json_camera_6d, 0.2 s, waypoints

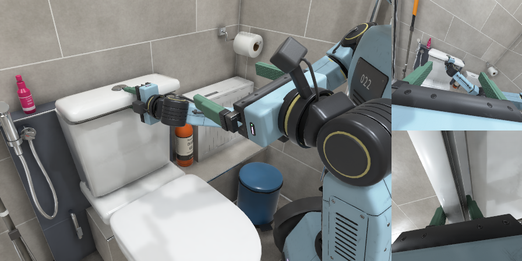R -206 -103 895, -72 -26 64, 8 89 44, 43. L 57 -68 433, -52 -38 77, 82 -47 33, 110. Camera 710, 0 -86 -52
{"right": {"position": [-0.206, -0.103, 0.895], "rotation": [0.688, -0.370, 0.624, 0.077, 0.893, 0.444], "gripper": 0.043}, "left": {"position": [0.057, -0.068, 0.433], "rotation": [-0.238, -0.798, -0.554, 0.820, -0.471, 0.326], "gripper": 0.110}}

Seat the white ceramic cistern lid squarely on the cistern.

{"right": {"position": [-0.203, -0.102, 0.895], "rotation": [0.680, -0.375, 0.631, 0.041, 0.878, 0.478], "gripper": 0.033}, "left": {"position": [0.059, -0.068, 0.432], "rotation": [-0.236, -0.798, -0.555, 0.820, -0.469, 0.327], "gripper": 0.110}}
